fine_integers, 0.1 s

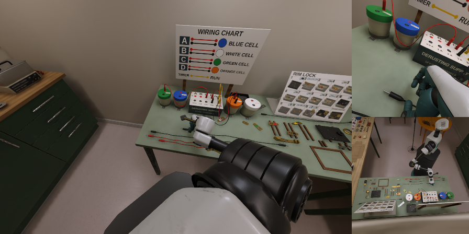R 339 -389 37, 21 18 -96, 65 -76 0, 17, tips 17 25 106, 17 70 107, 6 44 74, -10 41 66, -21 39 59. Base. Head -38 50. Camera 53 -53 657, 50 -39 -77, -61 -79 0
33888,-38940,3672,-28327,-10412,-3955,1677,1677,2503,10615,1724,6971,10690,643,4388,7416,-996,4059,6586,-2143,3918,5930,0,0,0,-6622,8712

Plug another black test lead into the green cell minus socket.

35126,-37654,1480,-28270,-10558,-3950,1239,1776,2903,10615,1724,6571,10790,642,4305,7452,-996,3957,6613,-2054,3917,5944,-7,-4,1,-6620,8712
